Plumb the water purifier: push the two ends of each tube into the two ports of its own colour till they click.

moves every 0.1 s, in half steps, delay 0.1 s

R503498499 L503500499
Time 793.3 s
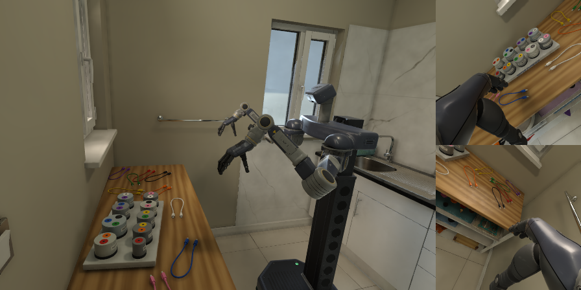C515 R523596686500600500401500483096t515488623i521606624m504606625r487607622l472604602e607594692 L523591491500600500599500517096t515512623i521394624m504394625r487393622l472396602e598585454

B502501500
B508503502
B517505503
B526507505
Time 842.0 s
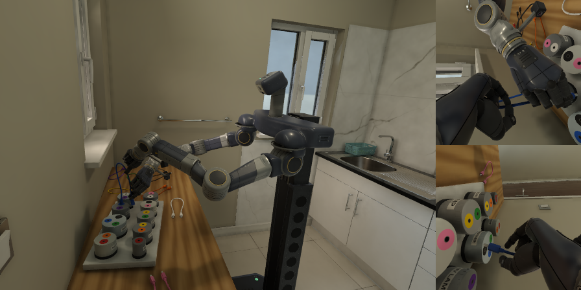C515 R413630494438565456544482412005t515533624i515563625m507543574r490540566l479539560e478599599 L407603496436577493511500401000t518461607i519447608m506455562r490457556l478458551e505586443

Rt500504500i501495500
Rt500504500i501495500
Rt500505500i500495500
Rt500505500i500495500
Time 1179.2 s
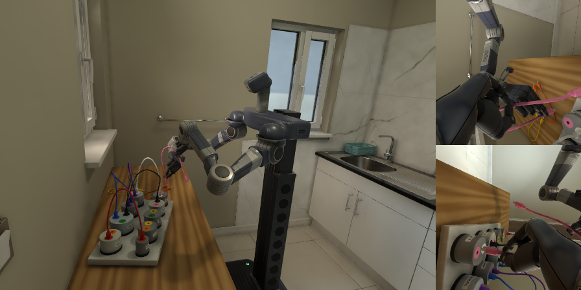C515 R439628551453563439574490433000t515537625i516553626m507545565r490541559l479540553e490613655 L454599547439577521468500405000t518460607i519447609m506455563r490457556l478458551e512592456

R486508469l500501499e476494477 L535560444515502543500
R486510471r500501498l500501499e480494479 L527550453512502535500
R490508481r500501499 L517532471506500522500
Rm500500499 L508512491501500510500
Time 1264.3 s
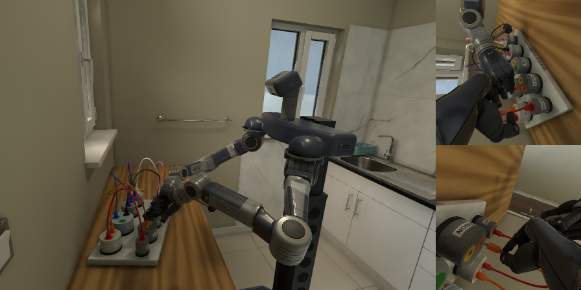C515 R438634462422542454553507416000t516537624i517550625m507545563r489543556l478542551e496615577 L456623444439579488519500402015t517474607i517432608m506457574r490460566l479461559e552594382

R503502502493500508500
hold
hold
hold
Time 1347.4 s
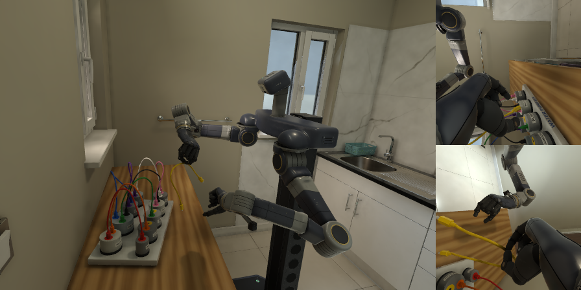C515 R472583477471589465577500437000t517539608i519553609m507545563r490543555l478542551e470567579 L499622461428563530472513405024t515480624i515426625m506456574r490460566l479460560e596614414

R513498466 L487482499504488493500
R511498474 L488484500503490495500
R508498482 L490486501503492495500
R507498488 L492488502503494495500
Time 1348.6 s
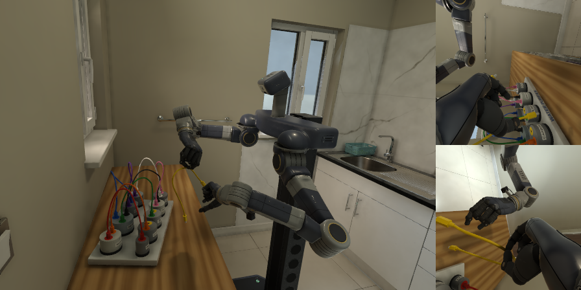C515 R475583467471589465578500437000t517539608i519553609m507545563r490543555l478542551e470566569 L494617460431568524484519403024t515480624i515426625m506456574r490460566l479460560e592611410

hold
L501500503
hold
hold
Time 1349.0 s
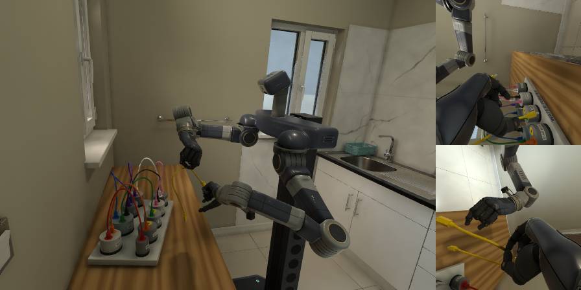C515 R475583467471589465578500437000t517539608i519553609m507545563r490543555l478542551e470566569 L494617460431568524484519403024t515480624i515426625m506456574r490460566l479460560e592611410

hold
L502498504
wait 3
L483512509499498502500e487498495
L464526514498498503500
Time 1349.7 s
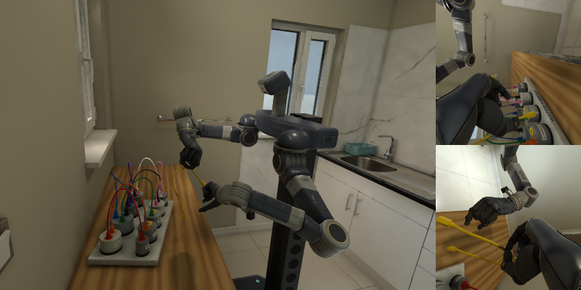C515 R475583467471589465578500437000t517539608i519553609m507545563r490543555l478542551e470566569 L494617460431568524484519403024t515480624i515426625m506456574r490460566l479460560e592611410

R501498503 L453534517497500505500
L451534518497500505500
L453528517
L460524514
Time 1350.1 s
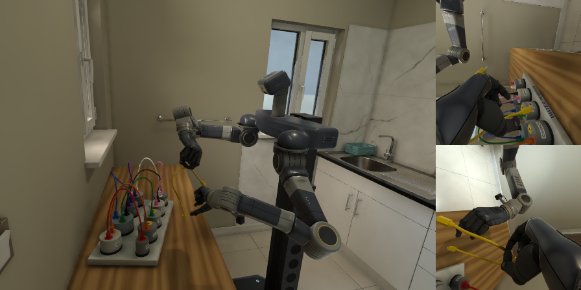C515 R475583467471589465577500437000t517539608i519553609m507545563r490543555l478542551e470566569 L484624463429567523485517403024t515480624i515426625m506456574r490460566l479460560e585613410

L463518511499500502500e464500495
L467514509
L480508507
hold
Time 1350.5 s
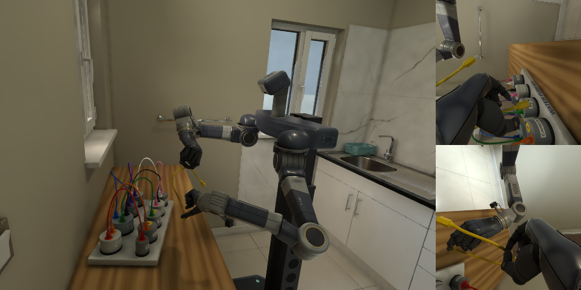C515 R475583467471589465578500437000t517539608i519553609m507545563r490543555l478542551e470566569 L476628466429566523484516403024t515480624i515426625m506456574r490460566l479460560e577614409

hold
hold
hold
L502496501t500495500i500504500
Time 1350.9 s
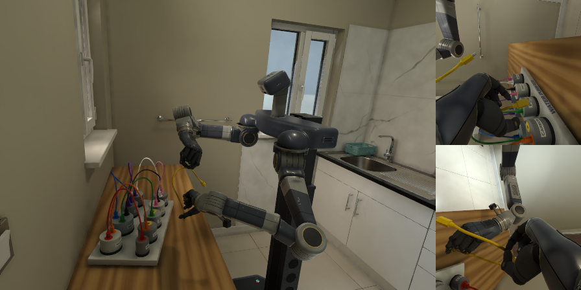C515 R475583467471589465578500437000t517539608i519553609m507545563r490543555l478542551e470566569 L475628466428566522484516403024t515480624i515426625m506456574r490460566l479460560e576614409

Lt500494500i500505500
Li500505500
Lt500495500i500505500
Lt500496500i500505500
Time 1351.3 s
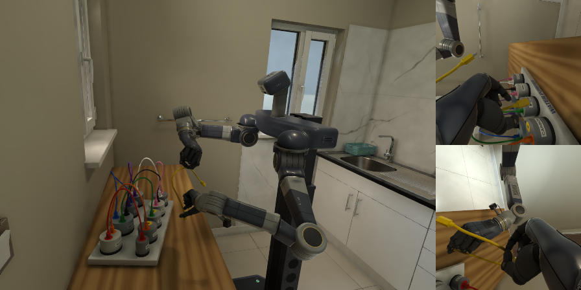C515 R475583467471589465578500437000t517539608i519553609m507545563r490543555l478542551e470566569 L475628466428566523484516403016t515474624i515431626m506456574r490460566l479460560e576614409

Lt500496500i500505500
Lt500496500i500506500
Lt500496500i500506500
Lt500496500i500506500
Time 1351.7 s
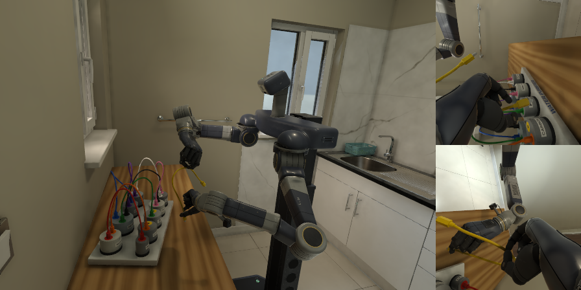C515 R475583467471589465578500437000t517539608i519553609m507545563r490543555l478542551e470566569 L475628466428566522484516403008t515470624i515438626m506456574r490460566l479460560e576614409

Lt500496500i501506500
Lt500496500i501506500
Lt500495500i501506500
Lt500495500i501506500
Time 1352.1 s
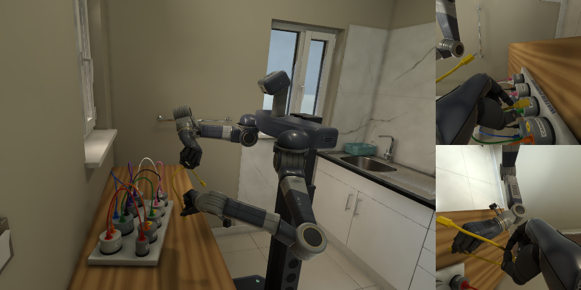C515 R475583467471589465578500437000t517539608i519553609m507545563r490543555l478542551e470566569 L475628466428566522484516403001t515466624i516444626m506456574r490460566l479460560e576614409

Lt500495500i501506499
Lt500494499i501507498
Lt500492499
Lt499493499i500504499
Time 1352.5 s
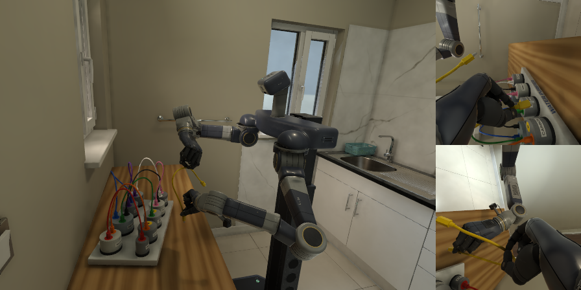C515 R475583467471589465578500437000t517539608i519553609m507545563r490543555l478542551e470566569 L475628466428566522484516403000t516464625i517447626m506456574r490460566l479460560e576614409

Lt500491497i501509497r500500499l500500499
Lt501486495i503515495m500500497r500500497l500500497
Ll501500497
R502498504 L501498503m500500497r500500497
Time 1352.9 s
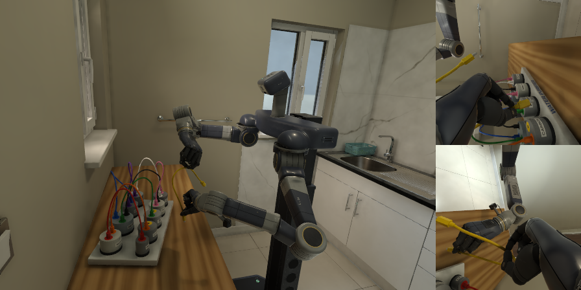C515 R475583467471589465578500437000t517539608i519553609m507545563r490543555l478542551e470566569 L475628466428566522484516403000t516463625i517447626m506456573r490460564l479460558e576614409

R495498525e500500521 L483498506496500502500i501514495m500500497r500500497l501499498
R485500554e500506548 L457498510490500506500m500500497l500500498
R470518573490498506500e502534577 L435496516486502508500m500500497r500500497l500500498
R455542578479498516500e510564596 L422496520483502509500m500500497r500500497l500500498
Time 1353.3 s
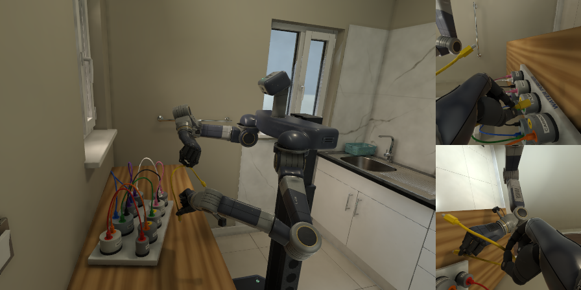C515 R473584473471589464578500437000t517539608i519553609m507545563r490543555l478542551e470566574 L468628467427565520484511402000t517464626i518447626m506456569r490460561l479460555e571613408

R447564569471500522500e522592598 L416498521483502509500t500484495i501514495m500500497l500499498
R445578556466500527500e538614591 L417498519483502509500t500481493i501517493m500500497r500499497l500499498
R445582547462500529500t502516490e555626578 L427502515486502508500t500479492i502519492m500500497l500499498
R446584545464500530500t502515490e570630563 L437506512492502507500t500477491i501521490l500499498
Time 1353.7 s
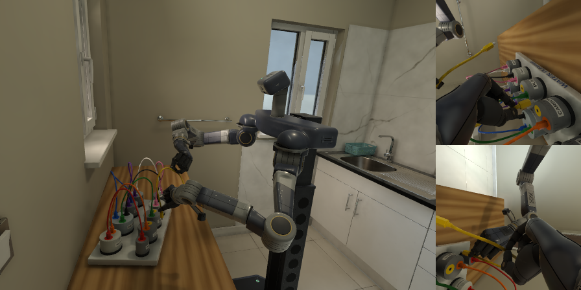C515 R460598487457572445578500437000t517539608i519553609m507545563r490543555l478542551e475585595 L450628471423563513481498402000t518464625i520448626m507456565r490459558l479459553e553607408

R451574541468500528500t502516490e575616543 L448510510i500521491m500499498r499499499
R458562533473500523500e568596523 L456512509t500485495i501514495l500499499
R475538520483500513500t502517489i503485489e543558509 L474508506r500499499
R492514507494500506500t502515490i503486490e516520500 L492502502t500486495i502513495r500498499
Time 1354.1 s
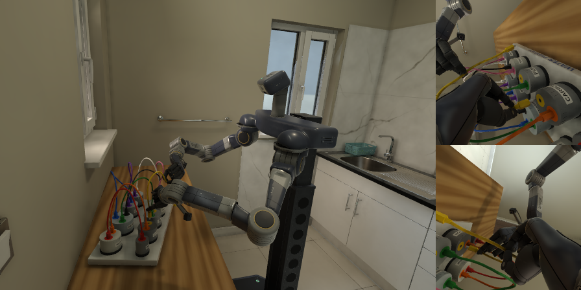C515 R450612494445548432578499437000t517539608i519553609m507545563r490543555l478542551e491610605 L439630473422561513481496402000t515464625i516447626m507455563r490459556l478458551e542605412

Re501500498 L501498498t500488497i502510497m500500501r500499500l500501501
Lm500500502r500500502
Lt500485496i502511496l501501502
Lt500485495i502513495r500500501l501500501
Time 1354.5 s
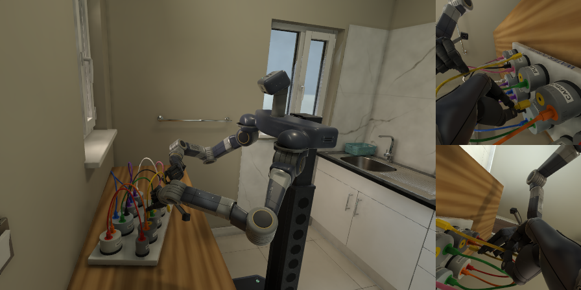C515 R449613494444547431578500437000t517539607i519553609m507545563r490543555l478542551e493613606 L438630473422561513481496402000t516463626i517447626m506455564r490458557l478459552e541605412

Lt500484495i502514495r500499499l501500500
R501500498 L503498499t500485495i502513495m500500499l500500499
Lt500487496i501511496m500501500
Lm500501501r500501501l500500501
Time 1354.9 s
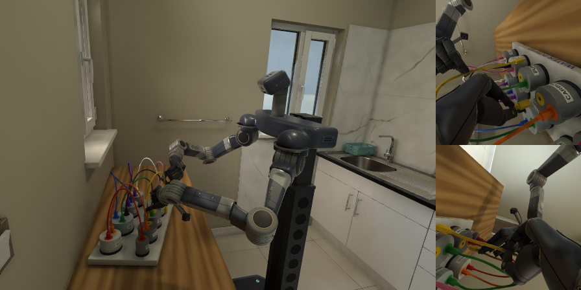C515 R449613494444547431578500437000t517539607i519553609m507545563r490543555l478542551e493613605 L438630473422561513481496402000t515464626i516448626m506455564r490457557l478459552e541605412

Li502511496
Lt500485496i502512496
Lt501484495i503513495m500499499r500499500l500500499
L502502501497500498500i503514495m500499498r499499499
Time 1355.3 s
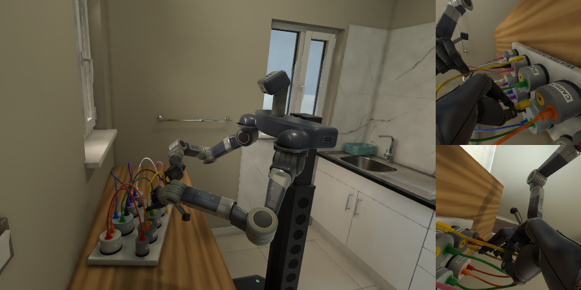C515 R449613494444547431578500437000t517539607i519553609m507545563r490543555l478542551e493613605 L438630473422561513481496402000t516463626i517447626m506456565r490458558l478459553e541605412

L502508504492500498500t500486495i502514495r499499498
L502512504490500497500i500514495
L502512504t499485495i500515494r500500499
L503508502497500498500
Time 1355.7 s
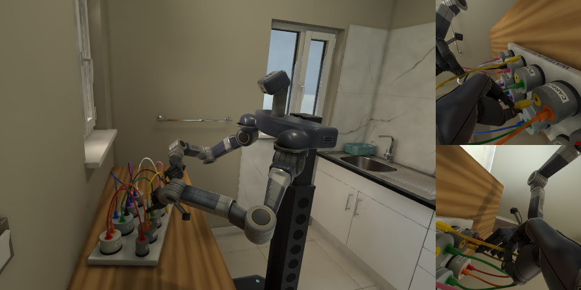C515 R449613494444547431578500437000t517539607i519553609m507545563r490543555l478542551e493613605 L438633473423563509481491402000t515463625i516447626m506455563r489457556l478459552e539604412

L503504502l501499499
Lm500500499
hold
hold
L502504497504500500500
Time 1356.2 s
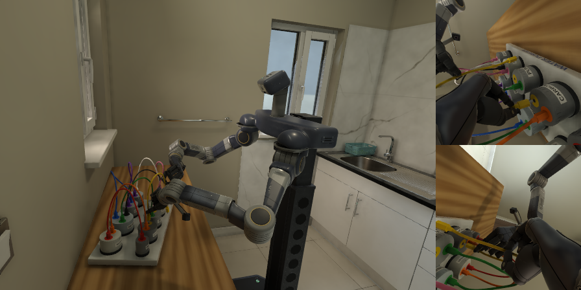C515 R449613494444547431578500437000t517539607i519553609m507545563r490543555l478542551e493613605 L438634473424564509481490402000t515462625i516446626m507455563r490457556l478458551e539603412

L501508494508500498500
L500512496
L500514500503500499500
L502512501
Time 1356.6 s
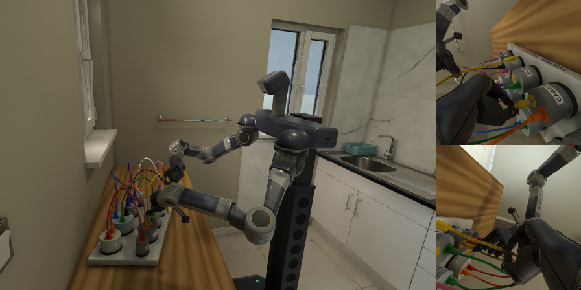C515 R449613494444547431578500437000t517539607i519553609m507545563r490543555l478542551e493612605 L438635472424564511481494402000t515462625i516446626m507455563r490457556l478458551e540606413

Lt501483494i503518493
Lt502481493i504520492
Lt502479492i504523491
L503508499t502476490i505526489
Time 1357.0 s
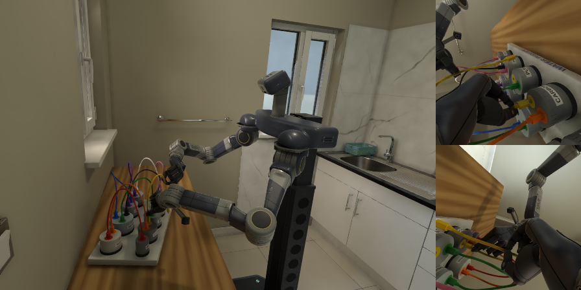C515 R449613494444547431578500437000t517539607i519553609m507545563r490543555l478542551e493613605 L438636472424564511481495402000t515462625i516446626m507455563r490457556l478458551e540606414

L503514499t502473489i505528487
L504520498
L504524498
L504528498
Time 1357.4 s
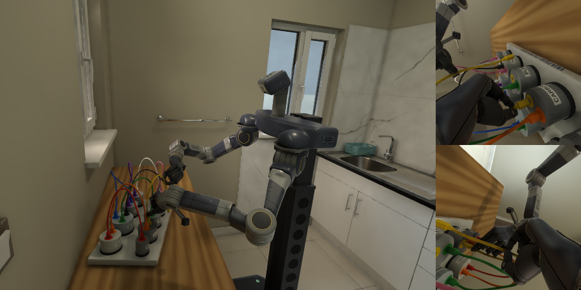C515 R449613494444547431578500437000t517539607i519553609m507545563r490543555l478542551e493613605 L438637472424563511481495402000t515463625i517447626m507455563r490457556l478458551e540607414

hold
L503526502
hold
hold
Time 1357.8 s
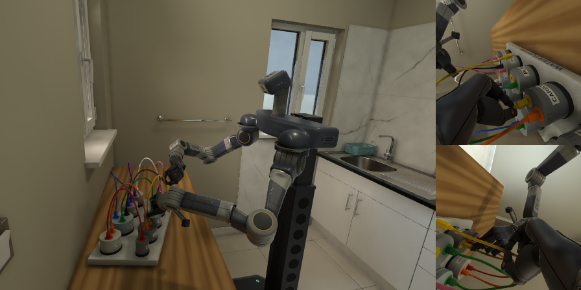C515 R449613494444547431578500437000t517539607i519553609m507545563r490543555l478542551e493613605 L438637472423563511481495402000t515463625i516447626m507455563r490457556l478458551e541608414

L503536502e499504502
L503544502
L504550498
L503554495
